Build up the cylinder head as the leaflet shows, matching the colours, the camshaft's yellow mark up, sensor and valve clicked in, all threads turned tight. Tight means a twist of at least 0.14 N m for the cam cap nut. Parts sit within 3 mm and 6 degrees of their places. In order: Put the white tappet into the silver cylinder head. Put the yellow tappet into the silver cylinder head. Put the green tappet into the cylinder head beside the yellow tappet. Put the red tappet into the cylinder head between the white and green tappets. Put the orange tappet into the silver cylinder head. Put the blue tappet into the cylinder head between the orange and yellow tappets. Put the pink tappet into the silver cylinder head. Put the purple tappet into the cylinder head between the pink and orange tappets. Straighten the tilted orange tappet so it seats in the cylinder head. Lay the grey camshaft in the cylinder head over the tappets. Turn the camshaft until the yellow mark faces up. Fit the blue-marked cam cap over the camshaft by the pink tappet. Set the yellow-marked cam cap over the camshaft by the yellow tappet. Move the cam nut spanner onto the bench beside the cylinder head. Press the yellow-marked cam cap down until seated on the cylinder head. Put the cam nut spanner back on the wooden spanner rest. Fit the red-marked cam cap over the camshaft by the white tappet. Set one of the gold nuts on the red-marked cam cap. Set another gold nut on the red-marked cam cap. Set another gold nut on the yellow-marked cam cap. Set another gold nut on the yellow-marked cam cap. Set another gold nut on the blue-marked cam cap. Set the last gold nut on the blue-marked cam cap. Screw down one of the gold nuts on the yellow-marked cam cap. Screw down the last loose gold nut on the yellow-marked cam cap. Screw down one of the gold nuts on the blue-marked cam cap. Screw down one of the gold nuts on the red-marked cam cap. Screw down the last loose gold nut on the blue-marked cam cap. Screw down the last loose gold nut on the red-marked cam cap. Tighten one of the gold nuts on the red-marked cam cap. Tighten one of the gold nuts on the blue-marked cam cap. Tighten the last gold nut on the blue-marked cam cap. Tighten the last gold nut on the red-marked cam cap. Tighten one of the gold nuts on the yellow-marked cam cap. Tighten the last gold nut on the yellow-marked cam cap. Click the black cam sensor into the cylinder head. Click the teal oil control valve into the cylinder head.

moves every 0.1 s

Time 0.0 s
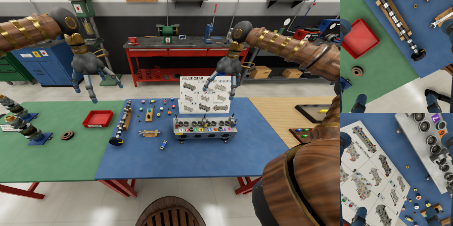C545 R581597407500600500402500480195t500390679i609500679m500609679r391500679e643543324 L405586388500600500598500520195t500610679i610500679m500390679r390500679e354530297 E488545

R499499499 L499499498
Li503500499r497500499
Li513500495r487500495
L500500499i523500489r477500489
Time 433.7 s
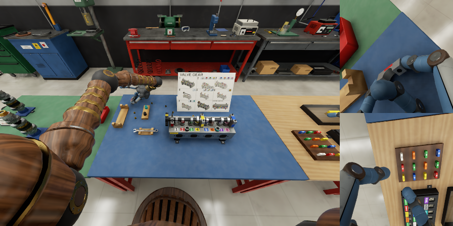C548 R716608313500600500579500561039t500471679i645500658m500529678r360500663e667535219 L421667446421562502504501600058t500526677i640500660m501448684r526500613e425574367 E510548

hold
hold
hold
L499501499
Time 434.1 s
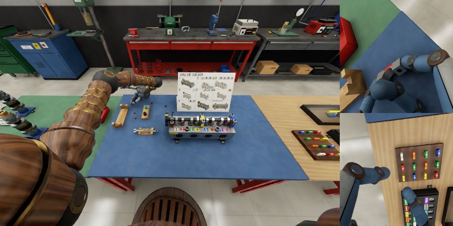C548 R716608313500600500579500561039t500471679i645500658m500529678r360500663e667535219 L421668446421561502504501600058t500526677i640500660m502448684r526500613e426574367 E510548

hold
L500501499
L501501499
L501501499
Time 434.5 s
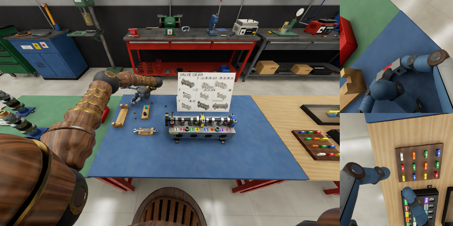C548 R716608313500600500579500561039t500471679i645500658m500529678r360500663e667535219 L421668446421561502504501600058t500526677i640500660m503448684r526500613e426575367 E510548

L501501499
hold
hold
L500500499
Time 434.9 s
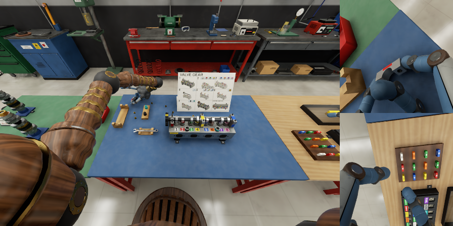C548 R716608313500600500579500561039t500471679i645500658m500529678r360500663e667535219 L422668446421561502504501600058t500526677i640500660m504448684r526500613e427575367 E510548

hold
Lt500505498m500493500
hold
Lm500492501
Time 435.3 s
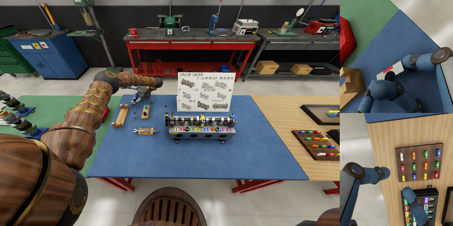C548 R716608313500600500579500561039t500471679i645500658m500529678r360500663e667535219 L422668446421562503504501600067t500530675i640500660m504443684r526500613e427575367 E510548

Lt500507500m500491501
Lt500510502m499490501
Lt500509502m499492500
hold
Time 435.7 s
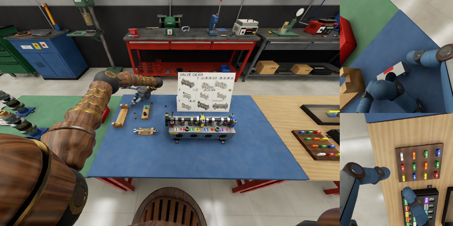C548 R716608313500600500579500561039t500471679i645500658m500529678r360500663e667535219 L422668446421562503504501600086t500540676i640500660m504434685r526500613e427575367 E510548

Lm498498499
Lm498501499
Lm499504499
Lm499508499
Lm500509499
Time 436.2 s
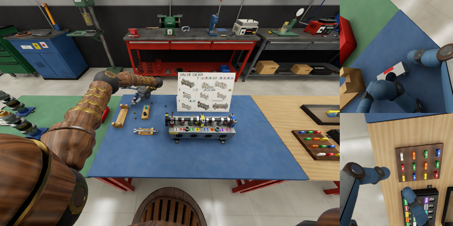C548 R716608313500600500579500561039t500471679i645500658m500529678r360500663e667535219 L422668446421562503504501600083t500541677i640500660m503438684r526500613e427575367 E510548

Lm500505500
L499499499500500499500m501500501
L498497498500501496500t500501501m500496500
L497496498499501491500t500502501m499496499
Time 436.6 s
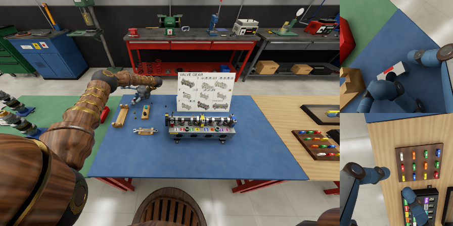C548 R716608313500600500579500561039t500471679i645500658m500529678r360500663e667535219 L422668446424565503505501600083t500541677i640500660m503439684r526500613e425574367 E510548

L495494498498501485500t500503502m498496499
L495492498497502479500m498496498e462484492
L494492497496503473500t500502501m498496499e452483487
L493492498496504468500m499496498
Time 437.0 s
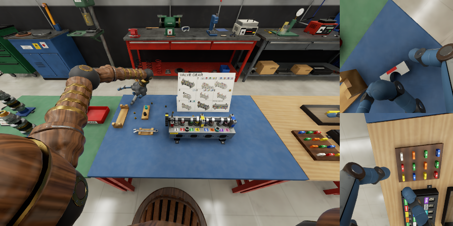C548 R716608313500600500579500561039t500471679i645500658m500529678r360500663e667535219 L421666445449586501509504599090t500544679i640500660m501434682r526500613e408567363 E510548

L492496498496505466500
L492498498497505466500
L494501498498504470500m499500499e461517479
L494502498499504475500m499501499e472519484
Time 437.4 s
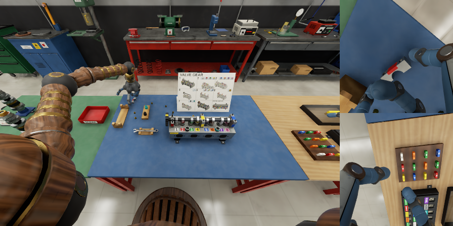C548 R716608313500600500579500561039t500471679i645500658m500529678r360500663e668535220 L421666445492600499518502598091t500544679i640500660m500433680r526500613e386569353 E510548

L496503499499503481500e483519488
L497503499500501487500m500502499e491516494
L498501499500501493500
hold
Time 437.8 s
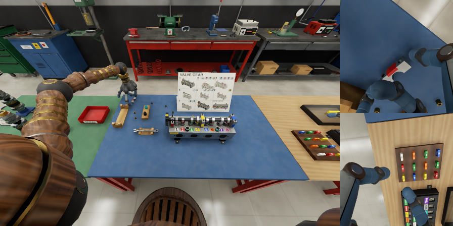C548 R716608313500600500579500561039t500471679i645500658m500529678r360500663e668535220 L420667445508600498521500598089t500544679i640500660m500435679r526500613e380575349 E510548

hold
hold
Lt500495502m500504501
hold
Lt500495502m500504502
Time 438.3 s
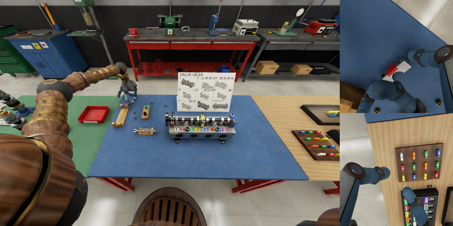C548 R716608313500600500579500561039t500471679i645500658m500529678r360500663e667535219 L420667445508600498521500598083t500541680i640500660m500438680r526500613e380575349 E510548

Lt500492500m500504502
Lt500491499m500504501
Lt500490498m500506500
Lt500492498m500507500
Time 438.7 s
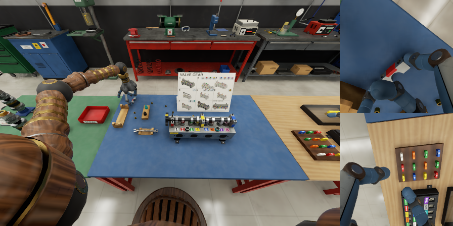C548 R716608313500600500579500561039t500471679i645500658m500529678r360500663e667535219 L420667445508600498521500598069t500531680i640500660m500442682r526500613e380575349 E510548

Lt500496499m500507500
Lm500506500
Lm500507500
L499500499t500499499
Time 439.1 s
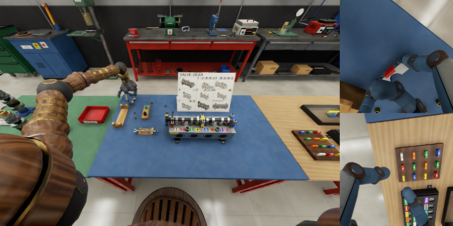C548 R716608313500600500579500561039t500471679i645500658m500529678r360500663e667535220 L420667445508600498521500598061t500528679i640500660m500447682r526500613e380575349 E510548

Lt500498498
Lt500496498
L499497499
L500494499501499502500t500495499
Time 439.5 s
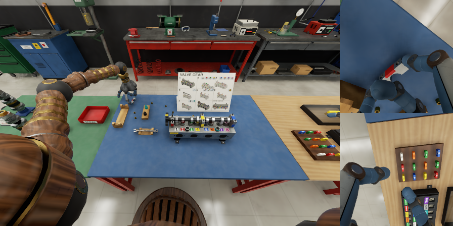C548 R716608313500600500579500561039t500471679i645500658m500529678r360500663e667535219 L420666445508600498521500598060t500528679i640500660m500448682r526500613e380575349 E510548

L501492499502499508500t500495499
L502493499502499514500
L504495498502499520500t500496499
L505498498503498524500t500497499e531481520
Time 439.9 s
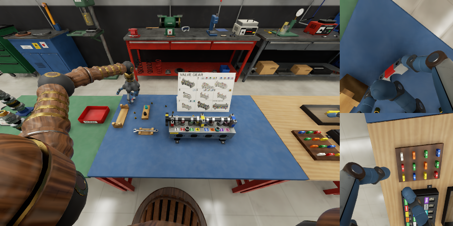C548 R716608313500600500579500561039t500471679i645500658m500529678r360500663e668535220 L421664444484599502518501598060t500527679i640500660m500447683r526500613e384569352 E510548

L506498499504498528500e541481522
L505499499505498532500e551489525
L506501498505498533500e557498524
L505501498505498532500e560506522
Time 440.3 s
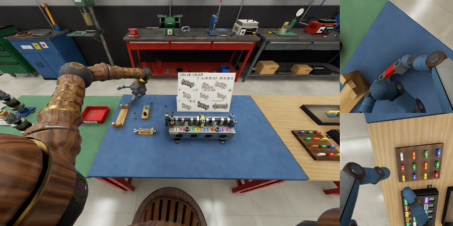C548 R716608313500600500579500561039t500471679i645500658m500529678r360500663e667535219 L422664444442581507514501599060t500527679i640500660m500447683r526500613e402563361 E510548

L504502499505498529500e557514518
L504503499504499525500e552519513
L502505498503499520500
L501506498503499515500
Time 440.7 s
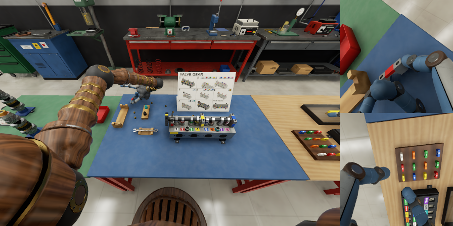C548 R716607313500600500579500561039t500471679i645500658m500529678r360500663e667535219 L422664444419557510512500599060t500527679i640500660m500447683r526500613e422568367 E510548

L500506499502500508500
L500506499
L498503499
hold
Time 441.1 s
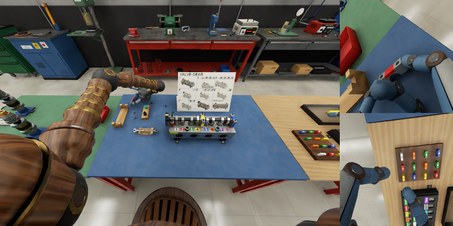C548 R716607313500600500579500561039t500471679i645500658m500529678r360500663e667535219 L422666444416553511512499599060t500527679i640500660m500447683r526500613e426572367 E510548

hold
L501501498
L502501498
L502501499
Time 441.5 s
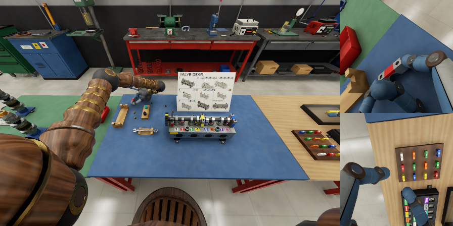C548 R716607313500600500579500561039t500471679i645500658m500529678r360500663e667535219 L423666444416553511512499599060t500527679i640500660m501447683r526500613e427572367 E510548

L501501499
hold
hold
hold
Lt500505499m500493500
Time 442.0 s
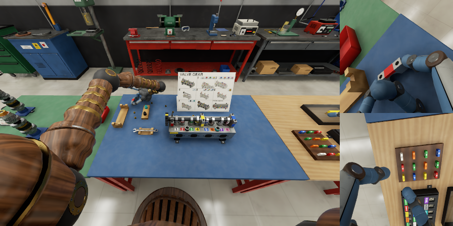C548 R716607313500600500579500561039t500471679i645500658m500529678r360500663e667535219 L423667444416553511512499599060t500527679i640500660m501447683r526500613e427573367 E510548

Lm500492501
Lt500505499m500492501
Lt500505499m500496499
Lt500507500m500496499
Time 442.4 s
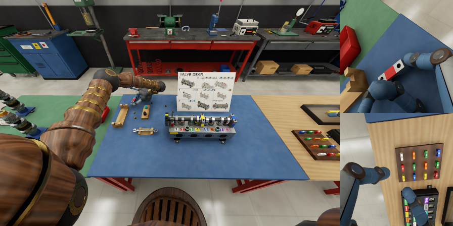C548 R716607313500600500579500561039t500471679i645500658m500529678r360500663e667535219 L423667444416553511512499599074t500533678i640500660m501439683r526500613e427573367 E510548

Lt500509501m499496499
Lt500507501m499496498
Lm499496499
Lm500496498
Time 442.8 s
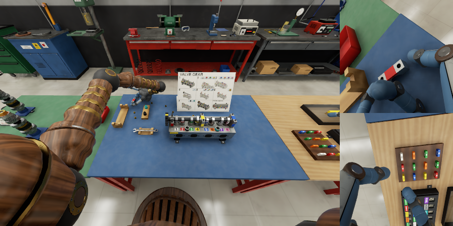C548 R716607313500600500579500561039t500471679i645500658m500529678r360500663e667535219 L423667444416553511512499599087t500542679i640500660m500435681r526500613e427573367 E510548

Lm500498498
hold
Lm500502499
L499499499
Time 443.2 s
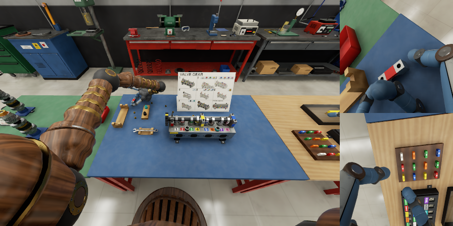C548 R716607313500600500579500561039t500471679i645500658m500529678r360500663e667535219 L423667444416553511512499599088t500542679i640500660m500434679r526500613e427573367 E510548

L499494499
L499488499500500499500
L498482498499500494500
L497479498499499487500
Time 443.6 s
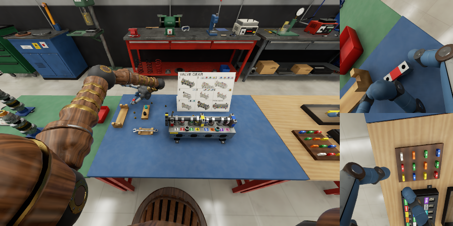C548 R716608313500600500579500561039t500471679i645500658m500529678r360500663e667535219 L423661444419558511513499599087t500542679i640500660m500435679r526500613e424568367 E510548

L494480498499499479500e462472492
L493482497498499473500
L492483496497498468500
L492485496496498465500
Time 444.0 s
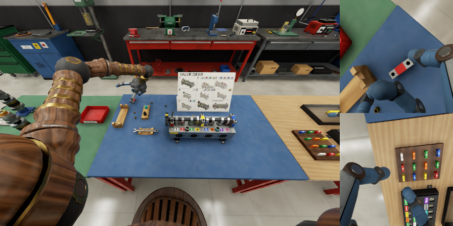C548 R716608313500600500579500561039t500471679i645500658m500529678r360500663e667535219 L423655443449586507510498599087t500542679i640500660m500435679r526500613e402557361 E510548

L492487497497498467500e448501477
L493490498497498470500e458508479
L494493498497498475500e468513482
L494495498498499479500e475515485
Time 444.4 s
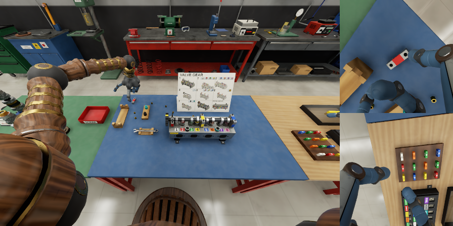C548 R716608313500600500579500561039t500471679i645500658m500529678r360500663e668535220 L422652442487599501507500600087t500542679i640500660m500435679r526500613e383559352 E510548

L496497498499499485500e483513489
L496497499499499490500e492509495
L498499499499500494500
hold
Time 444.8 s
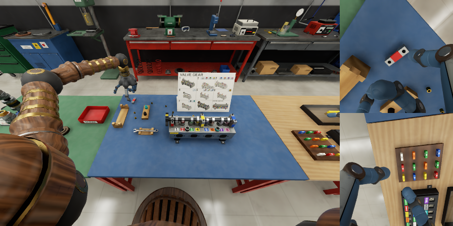C548 R716608313500600500579500561039t500471679i645500658m500529678r360500663e668535220 L422651441500600500507500600087t500542679i640500660m500435679r526500613e378563348 E510548

hold
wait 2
Lt500508500i506500497m500503500r486500531
Lm500509500r423500571
Lt500506500m500512500r344500548
